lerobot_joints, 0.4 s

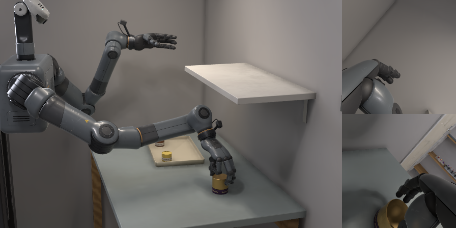R joints 53 22 -33 56 7 -91 85, 733 -271 57, 0 -1 -100, 49 -87 0, 71, tips 16 3 123, 28 91 125, 6 91 125, -13 40 66. L joints 25 34 1 136 13 -72 112, 585 237 453, 76 -64 -11, -65 -76 -5, 96, tips 17 13 122, 29 -106 124, 6 -107 125, -18 -107 121. Torso joints 589. Camera 403 -1861 754, 9 96 -28, 100 -10 0
{"right_j1.pos": 52.7, "right_j2.pos": 21.8, "right_j3.pos": -32.7, "right_j4.pos": 55.6, "right_j5.pos": 7.1, "right_j6.pos": -91.1, "right_j7.pos": 84.8, "right_grip.pos": 74, "right_thumb_x.pos": 16.4, "right_thumb_y.pos": 3.3, "right_thumb_z.pos": 123.1, "right_index_x.pos": 27.6, "right_index_y.pos": 90.7, "right_index_z.pos": 124.8, "right_middle_x.pos": 5.6, "right_middle_y.pos": 90.7, "right_middle_z.pos": 124.7, "right_ring_x.pos": -13.1, "right_ring_y.pos": 40.5, "right_ring_z.pos": 66.0, "left_j1.pos": 25.1, "left_j2.pos": 34.1, "left_j3.pos": 1.5, "left_j4.pos": 136.2, "left_j5.pos": 13.4, "left_j6.pos": -72.3, "left_j7.pos": 111.5, "left_grip.pos": 100, "left_thumb_x.pos": 16.8, "left_thumb_y.pos": 12.6, "left_thumb_z.pos": 122.0, "left_index_x.pos": 29.1, "left_index_y.pos": -105.9, "left_index_z.pos": 123.5, "left_middle_x.pos": 5.6, "left_middle_y.pos": -106.9, "left_middle_z.pos": 124.6, "left_ring_x.pos": -18.0, "left_ring_y.pos": -107.0, "left_ring_z.pos": 121.0, "t1.pos": 588.7}

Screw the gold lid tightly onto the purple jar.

{"right_j1.pos": 42.6, "right_j2.pos": 34.4, "right_j3.pos": -30.4, "right_j4.pos": 74.4, "right_j5.pos": 24.4, "right_j6.pos": -70.5, "right_j7.pos": 43.2, "right_grip.pos": 75, "right_thumb_x.pos": 16.5, "right_thumb_y.pos": 2.3, "right_thumb_z.pos": 123.0, "right_index_x.pos": 27.3, "right_index_y.pos": 91.6, "right_index_z.pos": 124.6, "right_middle_x.pos": 5.6, "right_middle_y.pos": 91.4, "right_middle_z.pos": 124.7, "right_ring_x.pos": -13.1, "right_ring_y.pos": 40.3, "right_ring_z.pos": 66.8, "left_j1.pos": 25.0, "left_j2.pos": 34.1, "left_j3.pos": 1.5, "left_j4.pos": 136.1, "left_j5.pos": 13.3, "left_j6.pos": -72.2, "left_j7.pos": 111.5, "left_grip.pos": 100, "left_thumb_x.pos": 16.8, "left_thumb_y.pos": 12.6, "left_thumb_z.pos": 122.0, "left_index_x.pos": 29.1, "left_index_y.pos": -105.9, "left_index_z.pos": 123.5, "left_middle_x.pos": 5.6, "left_middle_y.pos": -106.9, "left_middle_z.pos": 124.6, "left_ring_x.pos": -18.0, "left_ring_y.pos": -107.0, "left_ring_z.pos": 121.0, "t1.pos": 588.6}
